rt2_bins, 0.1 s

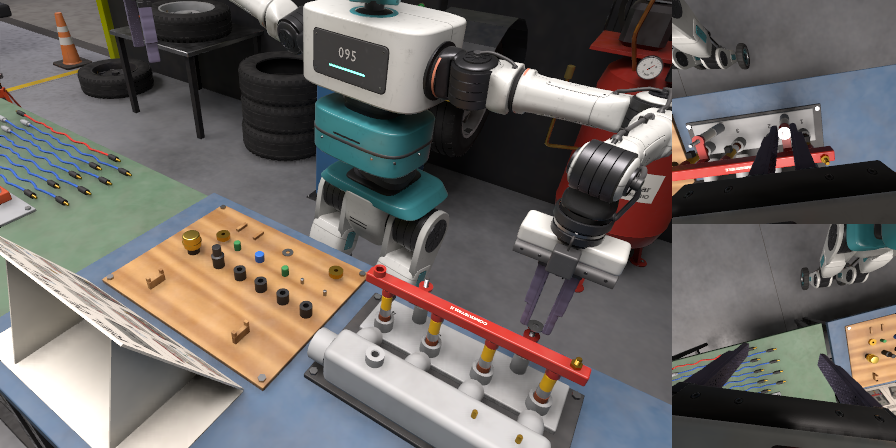R 350 -460 308, 0 0 -100, 26 97 0, 128. L 322 552 125, 0 0 -100, -14 99 0, 21. Base. Camera 897 636 651, -61 -53 -60, -67 74 4

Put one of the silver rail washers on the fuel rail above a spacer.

0 128 128 128 128 128 128 0 128 128 125 128 128 128 255 128 128 128
